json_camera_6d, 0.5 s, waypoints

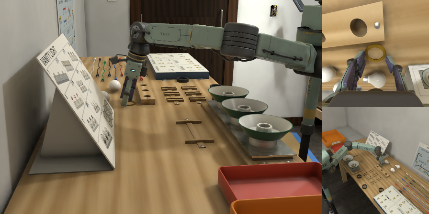R -126 -32 1322, -27 90 35, -3 36 -93, 55. Base. Camera 1253, 1 -95 -31
{"arm": {"position": [-0.126, -0.032, 1.322], "rotation": [0.962, 0.263, 0.067, -0.033, 0.358, -0.933], "gripper": 0.055}, "base": [0.000, 0.000, 0.000]}

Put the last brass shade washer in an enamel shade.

{"arm": {"position": [-0.126, -0.041, 1.321], "rotation": [0.963, 0.262, 0.067, -0.033, 0.360, -0.932], "gripper": 0.052}, "base": [0.000, 0.000, 0.000]}
